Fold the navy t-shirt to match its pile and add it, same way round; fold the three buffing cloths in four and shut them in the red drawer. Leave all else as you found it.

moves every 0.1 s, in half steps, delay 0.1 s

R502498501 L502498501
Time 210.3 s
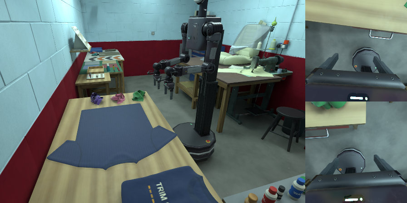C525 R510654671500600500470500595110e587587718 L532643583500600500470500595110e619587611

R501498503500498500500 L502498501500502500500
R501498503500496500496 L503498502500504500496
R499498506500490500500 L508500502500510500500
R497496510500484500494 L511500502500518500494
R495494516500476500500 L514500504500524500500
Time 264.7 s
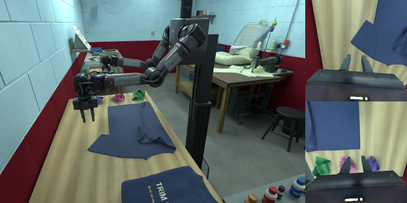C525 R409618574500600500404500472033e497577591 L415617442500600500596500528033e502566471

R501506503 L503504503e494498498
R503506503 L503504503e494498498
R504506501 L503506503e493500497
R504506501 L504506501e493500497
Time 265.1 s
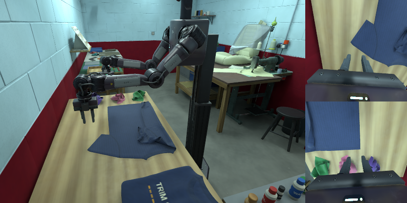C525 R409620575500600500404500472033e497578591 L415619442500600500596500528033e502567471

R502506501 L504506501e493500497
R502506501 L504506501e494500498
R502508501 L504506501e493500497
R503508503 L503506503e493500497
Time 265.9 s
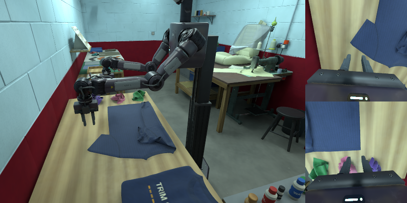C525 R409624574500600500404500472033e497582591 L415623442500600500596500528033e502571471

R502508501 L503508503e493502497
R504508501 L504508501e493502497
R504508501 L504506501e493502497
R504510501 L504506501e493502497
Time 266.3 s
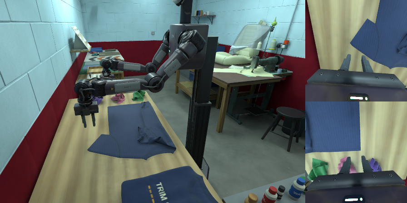C525 R409626574500600500404500472033e497584591 L415625442500600500596500528033e502573471

R501508503 L504508501e493502497
R501508503 L503508503e493502497
R502508501 L501508503e493502497
R504510501 L502508501e492502499
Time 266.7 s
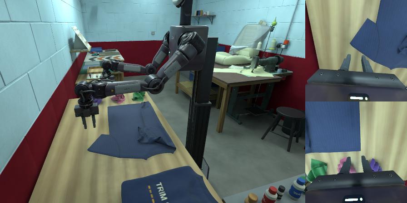C525 R409628575500600500404500472033e496587591 L415627442500600500596500528033e502576471

R504510501 L504508501e494502498
R504510501 L503508503e494504498
R502508501 L504508501e494504498
R502508501 L503508503e494502498
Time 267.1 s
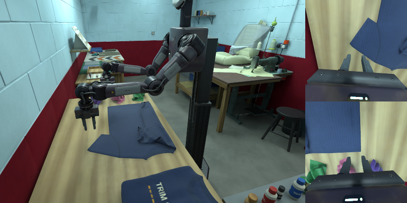C525 R409631574500600500404500472033e497589591 L415630442500600500596500528033e502578471

R501508503 L503508503e493502497
R503510503 L504510501e493504497
R504510501 L504508501e493504497
R502510501 L504508501e494502498
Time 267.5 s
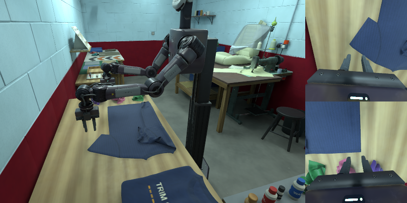C525 R409633575500600500404500472033e496591591 L415632442500600500596500528033e502581471

R502510501e493504502 L504508501e494502498
R502508501e493506502 L503508503e493502497
R504510501e493508502 L501508503e493504497
R503510503e493506502 L502508501e493504497
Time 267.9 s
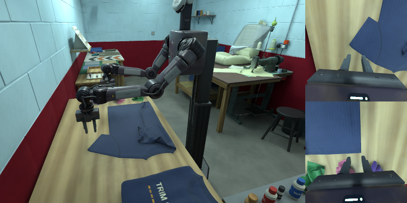C525 R409636574500600500404500472033e497594591 L415635442500600500596500528033e502583471

R502508501e493506502 L504508501e494504498
R502508501e493506502 L504508501e494502498
R504510501e493506502 L503508503e494502498
R504510501e493506502 L503508503e493502497
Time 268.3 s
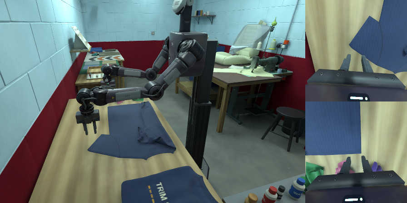C525 R409638574500600500404500472033e497596591 L415637442500600500596500528033e502585471

R502510501e493506502 L504508501e494502498
R501508503e493506502 L502508501e494502498
R503508503e493506502 L503508503e493502497
R502508501e493506502 L503508503e494502498
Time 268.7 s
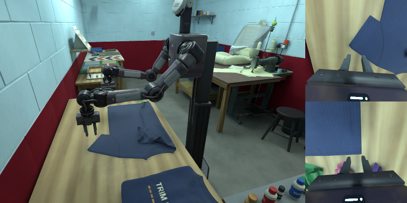C525 R409641575500600500404500472033e497599591 L415639442500600500596500528033e502588471

R502508501e493504502 L504508501e494502498
R504508501e493504502 L504508501e494502498
R504508501e492506499 L502506501e493502497
R502508501e491506501 L502506501e493502497
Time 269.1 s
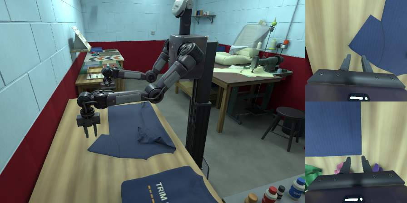C525 R409643574500600500404500472033e497601591 L415642442500600500596500528033e502590471

R502508501e493504502 L504506501e494502498
R501508503e493504502 L503506503e494502498
R503508503e493506502 L503508503e494502498
R504508501e493504502 L503508503e494502498
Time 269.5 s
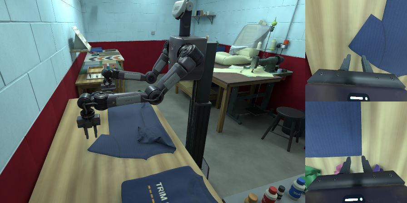C525 R409645574500600500404500472033e496603591 L415644442500600500596500528033e502592471

R502506501e493504502 L504506501e494500498
R502506501e493504502 L504506501e494500498
R502506501e493504502 L502506501e493500497
R504508501e493504502 L502506501e493500497
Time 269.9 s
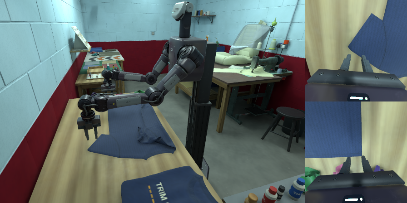C525 R409647574500600500404500472033e496605591 L415646442500600500596500528033e502594471

R504506501e493504502 L504504501e494500498
R502506501e493502502 L503504503e494500498
R502506501e493502502 L503504503e494500498
R501506503e493502502 L503504503e494498498
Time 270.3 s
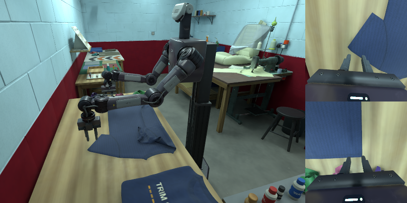C525 R409648574500600500404500472033e496606591 L415647442500600500596500528033e502596471

R501504503e493502502 L502504501e494498498
R504504501e493502502 L502504501e494498498
R504504501e493502502 L504504501e494498498
R502504501e493502502 L503504503e494498498
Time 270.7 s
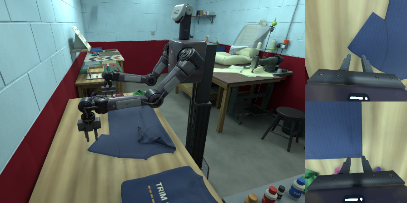C525 R409650574500600500404500472033e496608591 L415649442500600500596500528033e502597471

R502504501e493502502 L504504501e494498498
R502504501e493502502 L502502501e494498498
R503504503 L504502501
R503504503 L503502503
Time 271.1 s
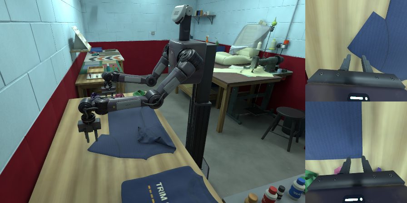C525 R409651574500600500404500472033e496609591 L415650442500600500596500528033e502598471

R502502501 L503502503
R502502501e492502499 Le493498497
R502502501 L504502501
R502502501 L502502501
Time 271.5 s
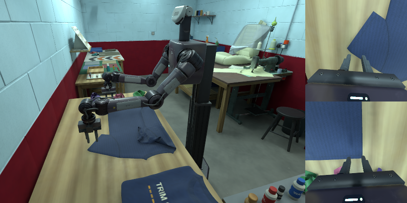C525 R409652575500600500404500472033e496610591 L415651442500600500596500528033e502599471

R502500501
R504502501 L504500501
R504502501 L504500501
hold
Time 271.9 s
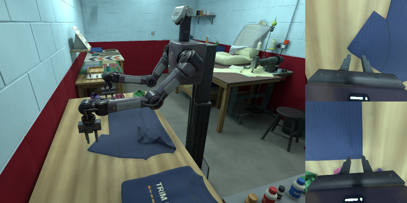C525 R409652574500600500404500472033e496610591 L415651442500600500596500528033e502599471

R501500503e493502502 Le494498500
Re493502502 L503500503
R502500501 L503500503
hold
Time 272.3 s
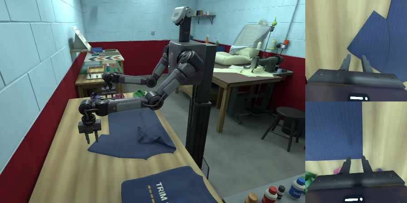C525 R409653575500600500404500472033e496611592 L415652442500600500596500528033e502600472

hold
hold
R503506503 L501506503
R503516503 L501516503
R500526504 L500526504
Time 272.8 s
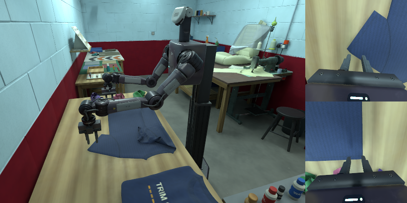C525 R409654575500600500404500472033e497611592 L415653442500600500596500528033e502600472

R500530504 L500534506
R500532506 L500536506
R500532506 L500534504
R502526505 L500526504500500500500
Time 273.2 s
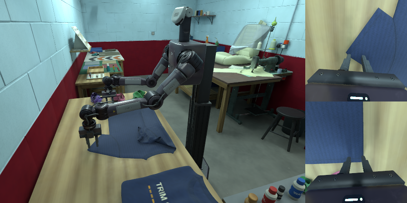C525 R409661575500600500404500472033e497612593 L414661443500600500596500528033e501600471

R501516503 L500518504
R501508503 L503508503
hold
hold
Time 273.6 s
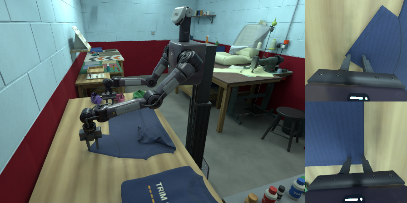C525 R409665576500600500404500472033e497612595 L414665443500600500596500528033e500598471

hold
hold
L503498503
hold
hold
L503496503
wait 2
R504500501 L504500501
R504502501 L504502501
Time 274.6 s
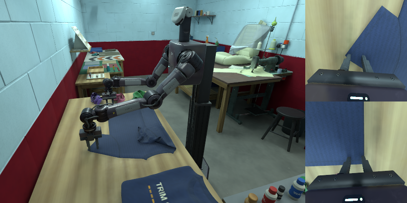C525 R409665576500600500404500472033e497612595 L414665444500600500596500528033e500599471

R502502501 L504502501
R502502501 L504504501
hold
R502504501 L504504501
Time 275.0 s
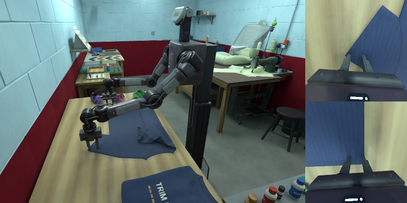C525 R409665576500600500404500472033e497612595 L414665444500600500596500528033e500598471

hold
hold
R502504501
hold
R502504501499500502490 L504504501500500500490
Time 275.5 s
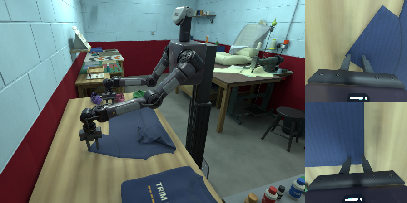C525 R409665576500600500404500472033e496612595 L414665444500600500596500528033e500598471

R502506501
hold
hold
R502504501
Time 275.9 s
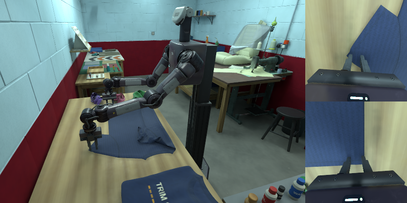C525 R409665576500600500404500472026e497612595 L414665444500600500596500528024e500598471

L503506503
R502504501500500500490 L504506501500500500490
R502504501500500500490 L504504501500500500490
hold
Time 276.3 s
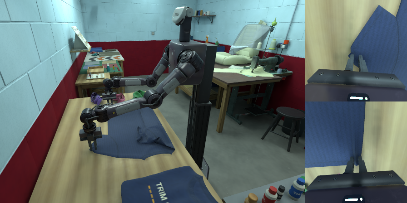C525 R409665576500600500404500472013e496612595 L414665444500600500596500528014e500598471

hold
R504502501500500500493 L506506502500500500493
R504502501500500500493 L506504502500500500493
R502502501500500500494 L503504503500500500495
hold
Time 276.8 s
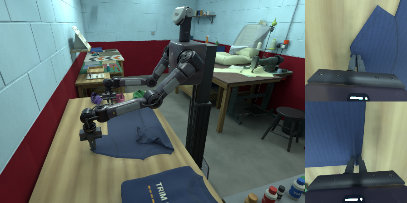C525 R409665576500600500404500472013e497612595 L414665444499600500596501528004e500598471

R502504501498500499495
L506506502
hold
hold
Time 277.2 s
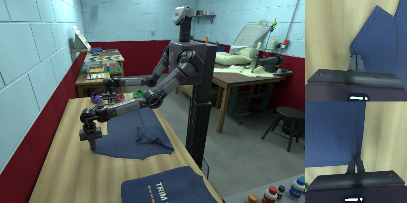C525 R409665576500600500404500472005e496612595 L414665444499600500596501528002e500598471

R502506501500500500490
hold
R504504501
hold
hold
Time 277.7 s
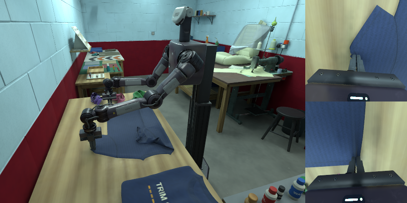C525 R409665576500600500404500472004e496612595 L414665444499600500596501528002e500598471

hold
R502506501
hold
L504504501
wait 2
R504504501 L506500502
R504502501 L509492503
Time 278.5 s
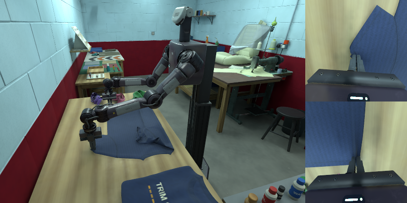C525 R409665576500600500404500472004e496612595 L414665444499600500596501528002e500598471

R506498502 L512478507499500504500
R507492503 L514464507497500507500
R509486504 L521454508497500507500
R511482504499502502500 L527446508496500509500
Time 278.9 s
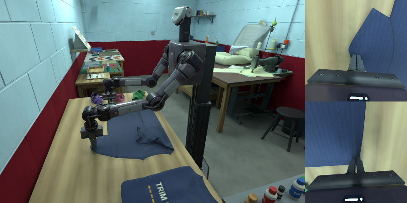C525 R409665576500600500404500472004e497612595 L415661444497600499596504528002e504603473

R512482502 L531446509496500511500
R511484504501500503500 L533448510496500511500
R511484504500500504500 L533452510496500511500
R513484505498500506500 L534454511498500512500
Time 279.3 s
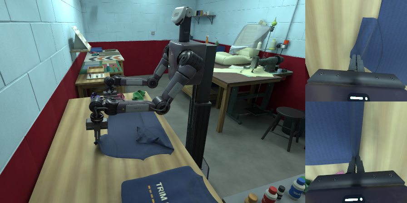C525 R411661576499600500404499472004e500614594 L422650446488599496595512528002e513611477

R511484504497500507500 L536456511498500512500
R511484504497500507500 L536456511496500511500
R514486503497500507500 L538458512496500509500
R513488505496500509500 L538460512496500511500
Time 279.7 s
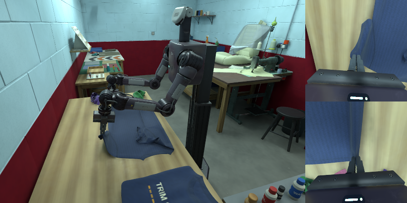C525 R413658577493600498404493473004e504616594 L429640448479598493594522527002e520617481

R513488505496500509500 L540460513496500511500
R514486503496500509500 L543460512496500511500
R514486503498500510500 L544462512498500512500
R515488506498500512500 L546464515498500512500
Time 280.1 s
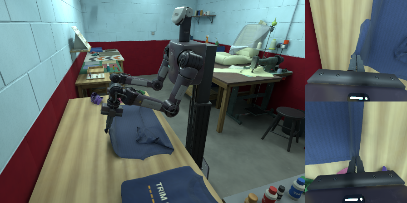C525 R416655578486599496405486473004e510619593 L438631451471595490591531526002e528621486

R517488506496500511500 L549464516496500509500
R517486506496500509500 L554464516498500506500
R517488506496500509500 L556470517498500506500e532510516
R518492504496500509500 L556478517498500506500e539510517
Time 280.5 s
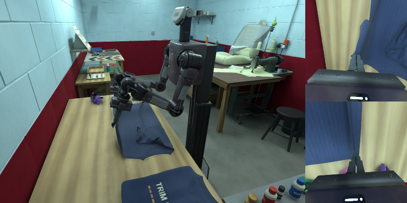C525 R419652579478597493406477473004e516622593 L448623454464593489589538526002e535623492

R519498505496500509500 L556494517
R519500505496500509500 L556508517
R518504504496500511500 L556520517
R517506506498500512500 L554526516
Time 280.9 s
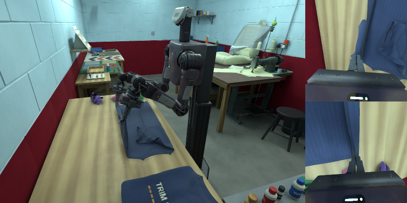C525 R423652580472595491408470474004e523624593 L460621457462592488588540525002e545625498

R517506506498500510500 L552528515501500498500e560498516
R516506504496500509500 L548528514502500494500e558498505
R514508503496500511500 L544530512503500493500
R513508505496500511500 L543532512503500493500
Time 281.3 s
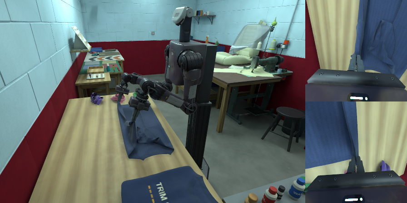C525 R426653581464593489411463475004e531625596 L472628461464592488589538526002e559625502

R513508505496500509500 L541532511500500494500e549492506
R513508505496500509500 L539534510500500494500e555492495
R512510502498500512500 L539536510503500493500e549490499
R512510502498500512500 L536536511502500494500e546488502
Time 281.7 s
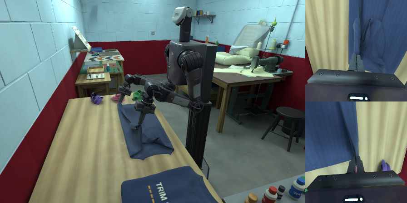C525 R429655582457589486414455476004e538626599 L480635463469594489591533526002e571623504

R511510504496500509500 L536538511502500494500e548486499
R511510504496500509500 L537540510503500493500e545484500
R511510504496500511500 L535542509503500493500e540484500
R512512502496500511500 L533544510502500494500e537486497
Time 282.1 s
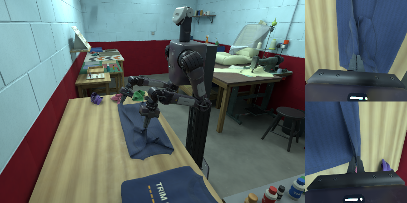C525 R431658582451586485418448477004e544626605 L488644465474596491592528527002e581620504

R510512502498500510500 L529548509502500494500e532486501
R507512503498500510500 L525548507502500494500
R507512503496500509500 L521542506502500494500
R507510503497500507500 L516536504e514494492
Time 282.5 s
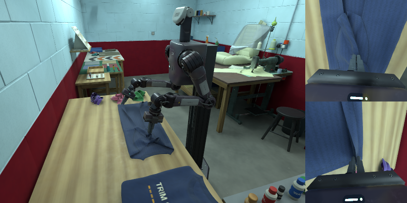C525 R433661583444581483422442478004e550625612 L494654467478597493594523527002e588617506

R504506501 L512524502501500498500e511498489
R503504499499500502500 L508514501499500497500e504500495
R503500499499500502500 Le501500498
L502502501
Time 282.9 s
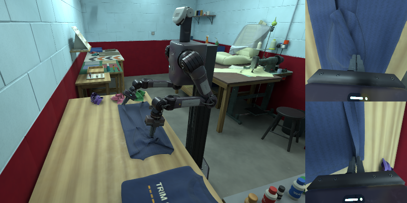C525 R434662583441579482424439479004e553624614 L497660468480598493594521527002e591616505

hold
hold
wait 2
R500500500 L501500498
L501500496
